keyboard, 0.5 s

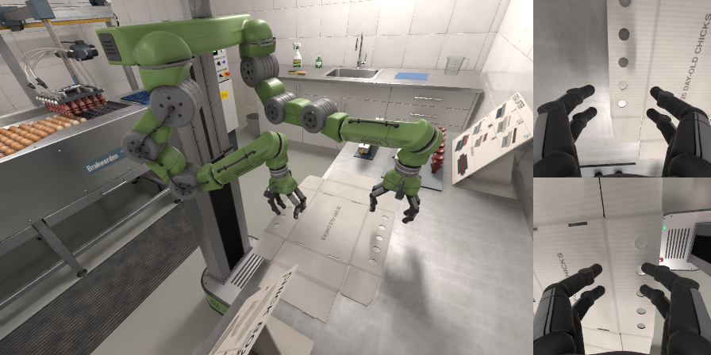R 36 577 616, 17 98 -10, -81 20 55, 54, tips 19 -35 146, 18 35 147, -18 35 147, -18 -35 147. L 346 538 551, -6 100 4, -86 -7 51, 78, tips 18 47 147, 18 -47 147, -18 -47 147, -18 46 146. Base. Camera 623, -4 57 82, 100 8 0

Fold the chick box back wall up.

R> f31 w1 k2 q2 l2 L> a7 f49 w2 i4 j6
